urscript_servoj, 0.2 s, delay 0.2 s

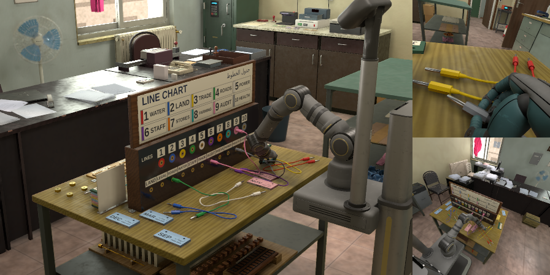R joints 4 52 -3 92 113 -49 0, 532 -200 1, 47 -28 -84, -53 -85 -1, 4, tips 15 26 90, 15 49 91, 6 36 62. Torso joints 552. Base. Camera -739 1845 942, 59 -74 -32, -79 -62 -1
servoj([0.0751, 0.9157, -0.0564, 1.6118, 1.9733, -0.8570, -0.0062])
rq_move(242)
set_thumb([0.015, 0.026, 0.090])
set_index([0.015, 0.049, 0.091])
set_middle([0.006, 0.036, 0.062])
set_torso([0.552])
set_base([0.000, 0.000, 0.0000])

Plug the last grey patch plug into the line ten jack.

servoj([0.0817, 0.8842, -0.0508, 1.6310, 1.9854, -0.8673, -0.0276])
rq_move(255)
set_thumb([0.018, 0.052, 0.073])
set_index([0.022, 0.025, 0.071])
set_middle([0.006, 0.037, 0.058])
